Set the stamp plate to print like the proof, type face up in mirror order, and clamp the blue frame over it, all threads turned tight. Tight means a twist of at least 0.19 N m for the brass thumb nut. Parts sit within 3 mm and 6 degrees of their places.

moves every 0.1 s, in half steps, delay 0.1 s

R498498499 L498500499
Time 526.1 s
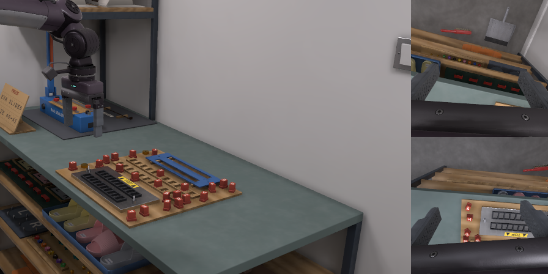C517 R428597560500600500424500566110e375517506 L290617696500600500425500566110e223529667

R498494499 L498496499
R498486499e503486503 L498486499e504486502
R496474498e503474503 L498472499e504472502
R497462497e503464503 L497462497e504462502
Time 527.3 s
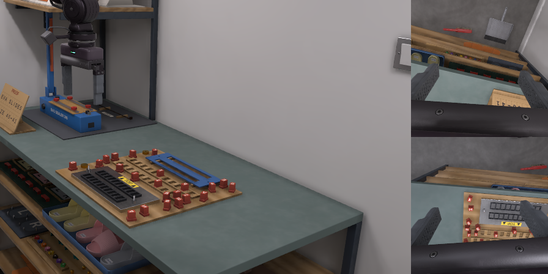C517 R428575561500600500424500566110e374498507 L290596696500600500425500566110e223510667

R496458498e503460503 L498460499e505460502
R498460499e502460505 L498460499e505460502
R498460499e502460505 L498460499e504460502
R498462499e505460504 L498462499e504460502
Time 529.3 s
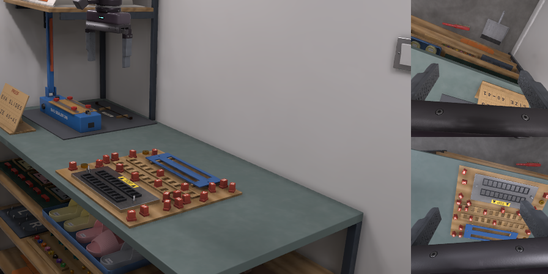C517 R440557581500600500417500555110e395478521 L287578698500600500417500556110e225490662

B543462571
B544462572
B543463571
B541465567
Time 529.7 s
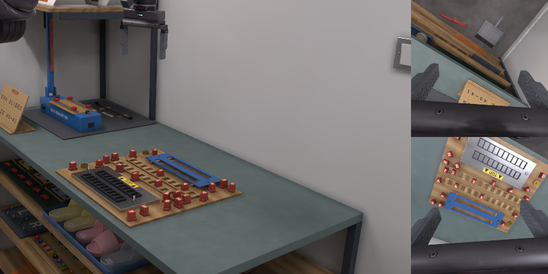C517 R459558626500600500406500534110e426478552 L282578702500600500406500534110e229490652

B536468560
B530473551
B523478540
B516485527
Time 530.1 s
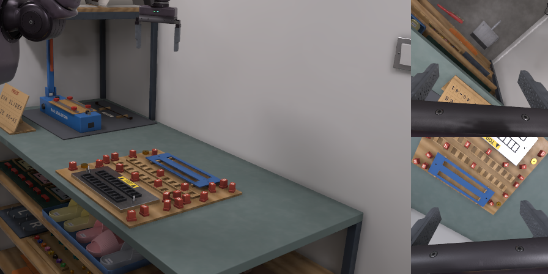C517 R465558661500600499401500516110e446478583 L277578704500600500401500517110e233490644

B508493513
hold
hold
hold
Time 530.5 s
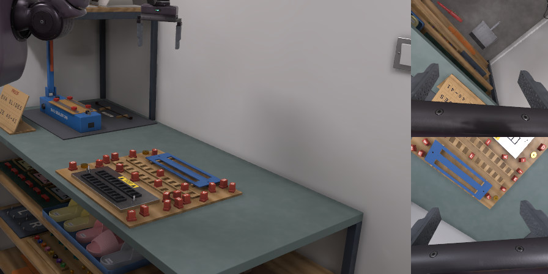C517 R465557667500600500401500513110e451478592 L276578704500600500401500513110e235491642

hold
hold
hold
hold
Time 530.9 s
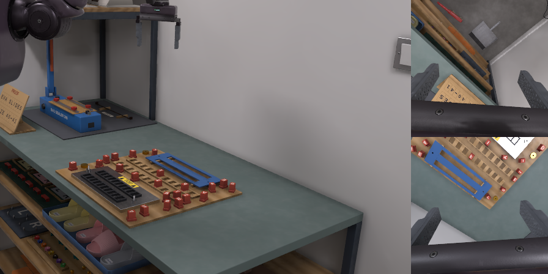C517 R465558667500600500401500513110e451478593 L276578704500600500401500513110e235490643

hold
hold
hold
E496510
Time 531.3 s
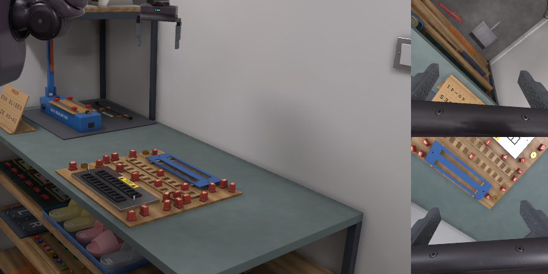C517 R465557667500600500401500513110e451478592 L276578704500600500401500513110e235490643

E486534
E475562
E469579
E471575
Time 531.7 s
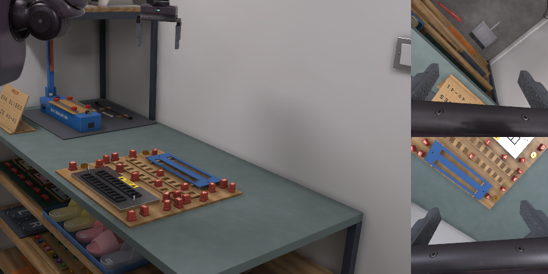C517 R465558667500600500401500513110e451478593 L276578704500600500401500513110e235490643

E481550
hold
hold
hold
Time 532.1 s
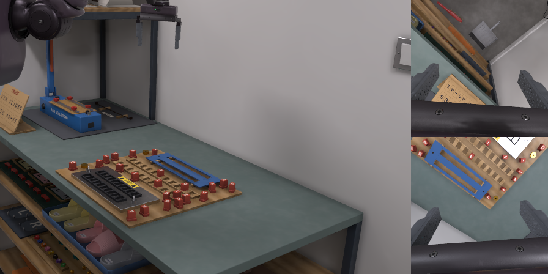C517 R465557667500600500401500513110e451478592 L276578704500600500401500513110e235490643

hold
hold
hold
R501512486500490500460
R505530472500478500460
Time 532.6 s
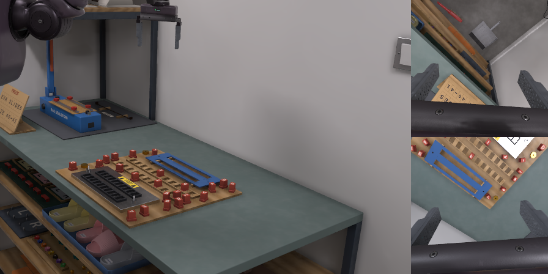C517 R465558667500600500401500513110e451478593 L276578704500600500401500513110e235490643

R511556453500464500460
R516580433500452500500
R519598419501448499500e520534445
R521606412501446499500e510526448
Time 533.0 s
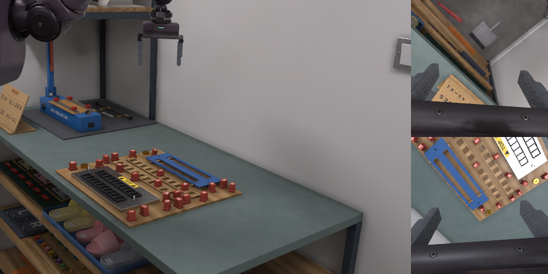C517 R468573656500600500402500481110e455484584 L276578704500600500401500513110e235490643

R520608411500446500500e504520459
R518608412500446500500e500514470
R518608412500446500460e501508483
R520608411499446499460
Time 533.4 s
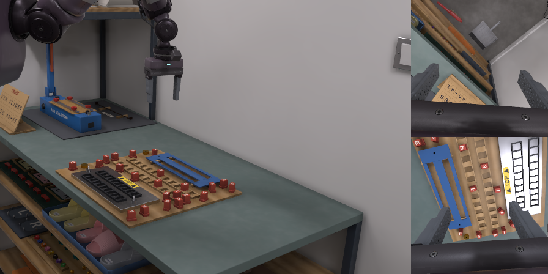C517 R472597636499600500418500443073e456488574 L276578704500600500401500513110e235490643

R520610411500446497465
R518608412501446499500
R518608415500446500500
R516606424500448500500
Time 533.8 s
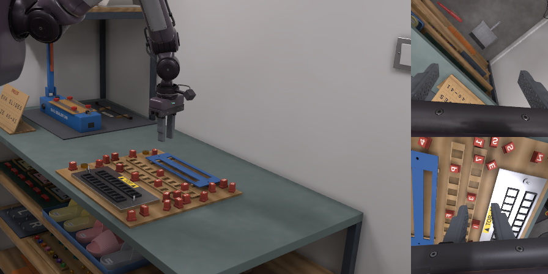C517 R477622617500600500449500414031e458491574 L276578704500600500401500513110e235490643

R510600445500460500500
R506588468500474497500
R502562485500486497500
R499536496
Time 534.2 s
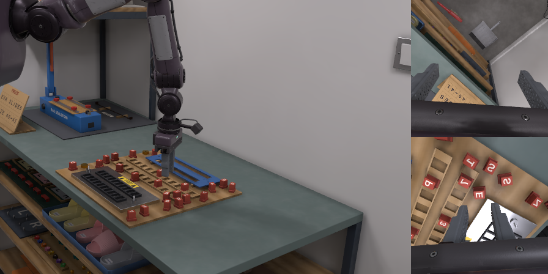C517 R479644607500600500473500404031e466503579 L276578704500600500401500513110e235490643

R497514497500500500500
R497502497
hold
hold
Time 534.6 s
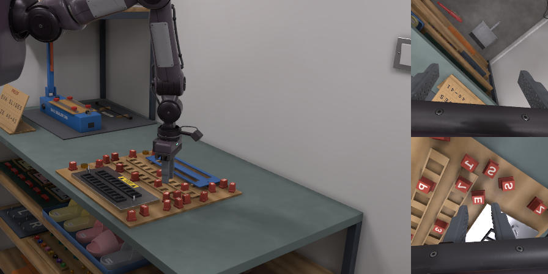C517 R479647607500600500474500403031e468507580 L276578704500600500401500513110e235490643

hold
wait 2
R496496498
hold
hold
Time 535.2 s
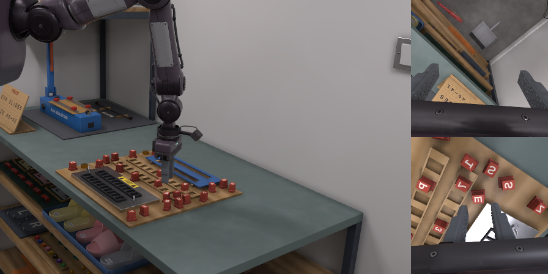C517 R479647607500600500474500403031e468507580 L276578704500600500401500513110e235490643

hold
R499516501
R499532501
R499534501499500499500
R500526500
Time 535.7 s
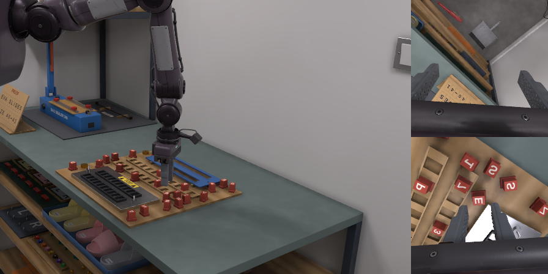C517 R479650607500600500474500403031e469510581 L276578704500600500401500513110e235490643

R497514500
R497502497
hold
hold
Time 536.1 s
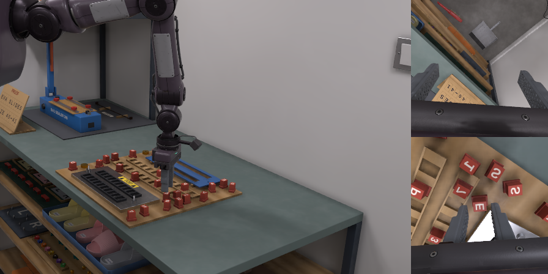C517 R479654608500600499474500403031e471514582 L276578704500600500401500513110e235490643

R499512499
R499526499501498499500
R499528499
R499522499
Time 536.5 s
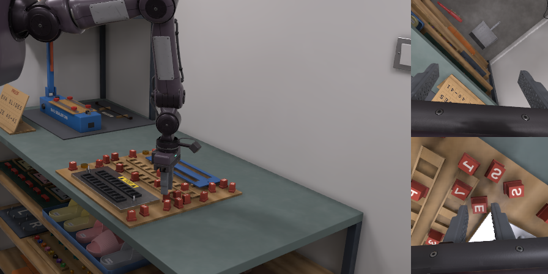C517 R479657608501600500475500403031e471517582 L276578704500600500401500513110e235490643

R499512499
hold
hold
R496496498500500500469
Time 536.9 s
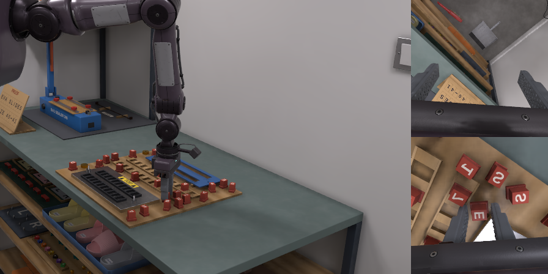C517 R479661607501600500475500403031e472520583 L276578704500600500401500513110e235490643

hold
hold
hold
hold
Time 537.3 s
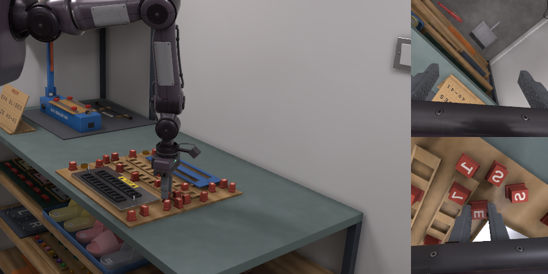C517 R479660607501600500475500403019e472519583 L276578704500600500401500513110e235490643

hold
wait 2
R499472499
R497446500500502500500
R487438498500512500500
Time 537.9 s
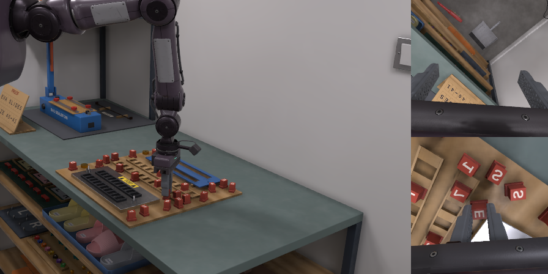C517 R479658608501600500475500403019e471517583 L276578704500600500401500513110e235490643

R470446497500522500500
R446462497500538500500
R428478497500550500500
R419490496500556500500
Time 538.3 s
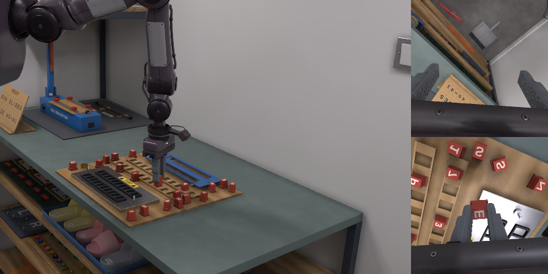C517 R470646607501600500453500412019e468507580 L276578704500600500401500513110e235490643

R424498498501554501500
R442508498501542501500
R463516498500528500500
R483524499500514500500
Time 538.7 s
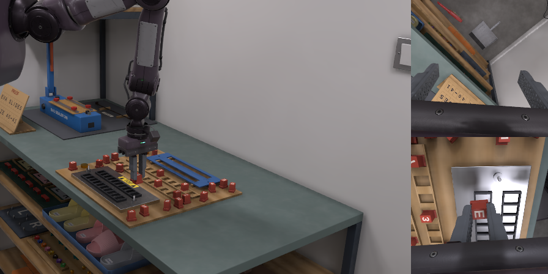C517 R457646607501600500427500432019e468508579 L276578704500600500401500513110e235490643

R496530498
R500528497
R500522497500500500500
R497512497
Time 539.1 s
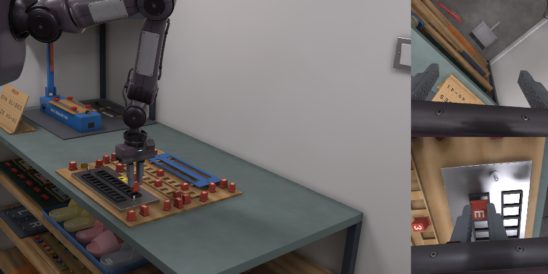C517 R455653607501600500423500437019e470514580 L276578704500600500401500513110e235490643

hold
hold
hold
R500502500
R500506500500502500500
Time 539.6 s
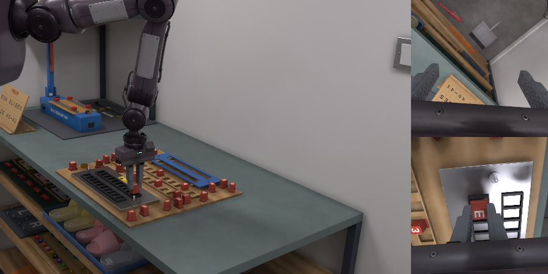C517 R455654607500600500423500437019e471515581 L276578704500600500401500513110e235490643

R499508499
R499508499
R499508499
R499508499
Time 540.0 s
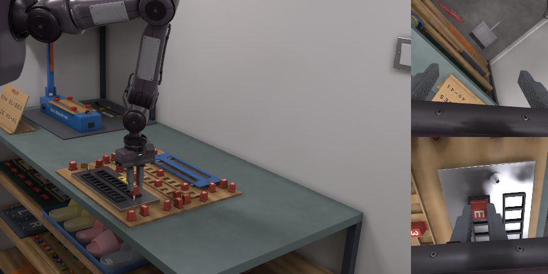C517 R455656608500600500422500437019e471517581 L276578704500600500401500513110e235490643

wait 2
R499500499
hold
R499500499500500500512
hold
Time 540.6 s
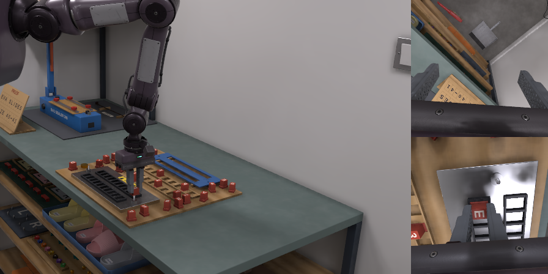C517 R455657608501600500422500437019e472519581 L276578704500600500401500513110e235490643

hold
hold
hold
hold
R497474497
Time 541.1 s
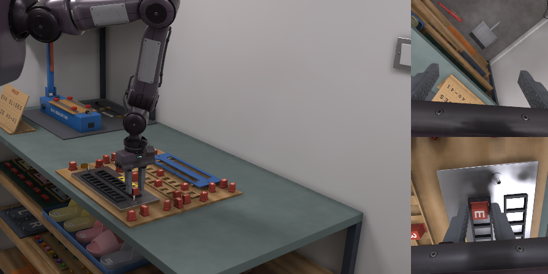C517 R455658608500600499422500437031e472519582 L276578704500600500401500513110e235490643

R500454497
R513460499500496500500
R527478500500490500500
R555490505500486500500
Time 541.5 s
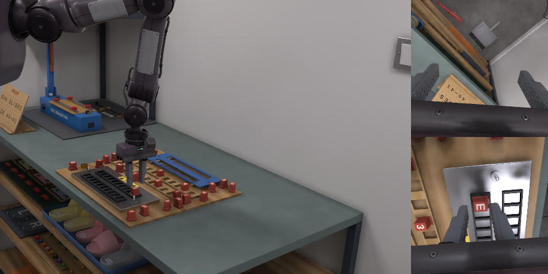C517 R456651608500600499423500436031e470512580 L276578704500600500401500513110e235490643

R583496507500482500500
R600500508500478500500
R609500508500478500500
R610498507500478500500
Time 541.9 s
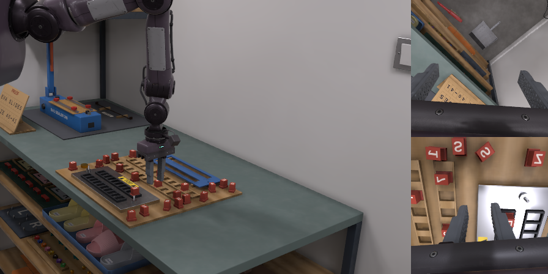C517 R470650609500600499431500428031e469511580 L276578704500600500401500513110e235490643

R609498508501478499500
R601498509501480499500
R588500505500480500500
R562506504500484500500
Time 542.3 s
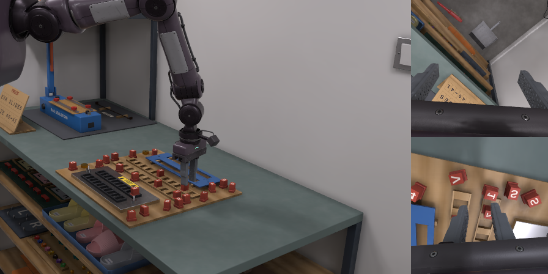C517 R495650611500600500444500417031e471515582 L276578704500600500401500513110e235490643

R537510502500490497500
R516516500
R501518499
R497512500500500500500
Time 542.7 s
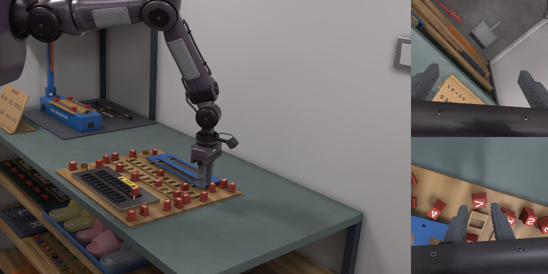C517 R508653612500600500453500412031e472521584 L276578704500600500401500513110e235490643

hold
hold
R497498497
R497500497
R497512497
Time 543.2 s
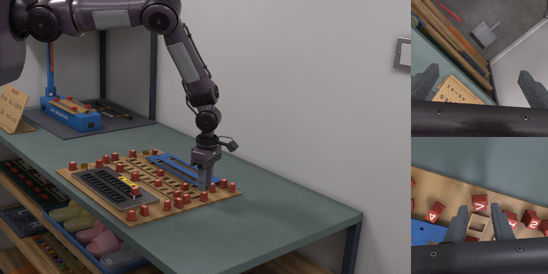C517 R507654612500600500453500412031e473522584 L276578704500600500401500513110e235490643

R497526497501498499500
R497528497
R499520499
R497510500
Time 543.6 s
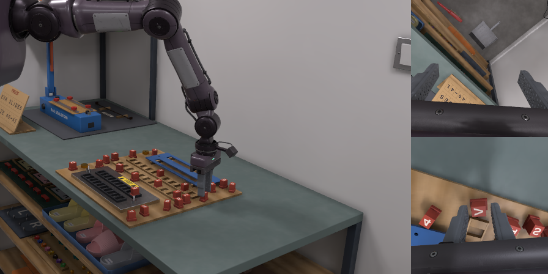C517 R507659612501600500454500411031e473526585 L276578704500600500401500513110e235490643

hold
R499498499
hold
R499498499500500500469
hold
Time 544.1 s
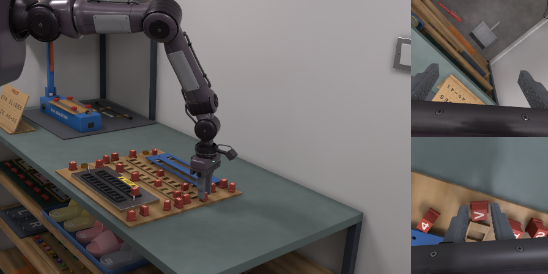C517 R507661612501600500454500411031e473528585 L276578704500600500401500513110e235490643

hold
hold
hold
hold
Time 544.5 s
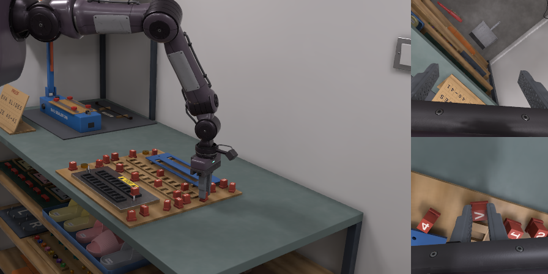C517 R507661612501600500454500411019e473528585 L276578704500600500401500513110e235490643

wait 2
R497470497
R496444498
R483438499500504500500
R463446498500510500500
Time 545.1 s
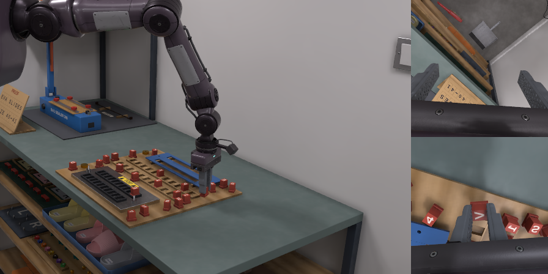C517 R507655612501600500454501411019e473522584 L276578704500600500401500513110e235490643

R438462496500514500500e487456479
R411478496500518500500
R391490497500522500500
R383498497500522503500
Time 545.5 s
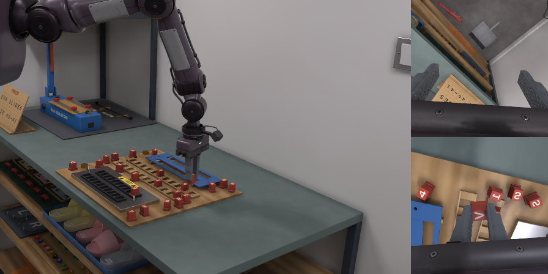C517 R494646612501600500445501417019e470512580 L276578704500600500401500513110e235490643

R380500497500522503500
R380498497500522500500
R390498499500520500500
R402500498500520500500
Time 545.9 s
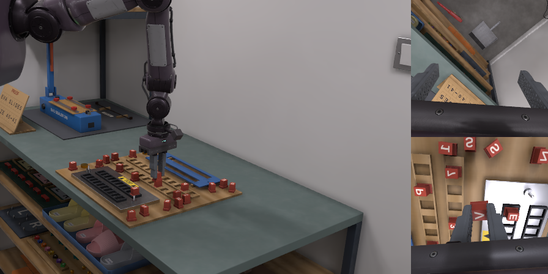C517 R468646612501600500431500428019e468509579 L276578704500600500401500513110e235490643

R428508497500516500500
R456516496501510501500
R480524496
R495528497
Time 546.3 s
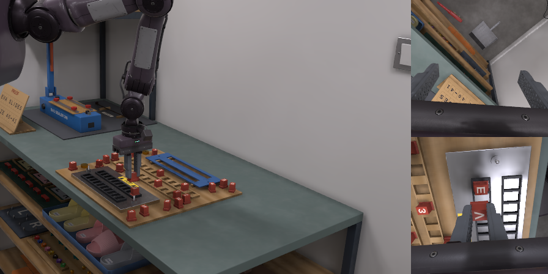C517 R452648612501600500423501436019e470512579 L276578704500600500401500513110e235490643

R500528500500500500500
R499524499
R500514497
hold
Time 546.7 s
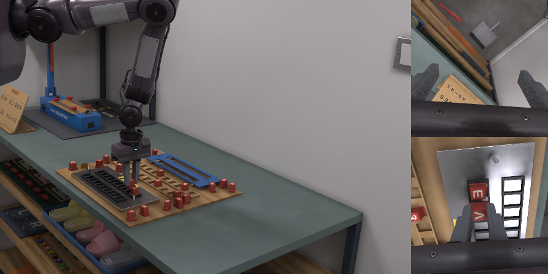C517 R451654612500600500423500437019e471518581 L276578704500600500401500513110e235490643

hold
hold
R499500499
R499504499499500499500
R499506499
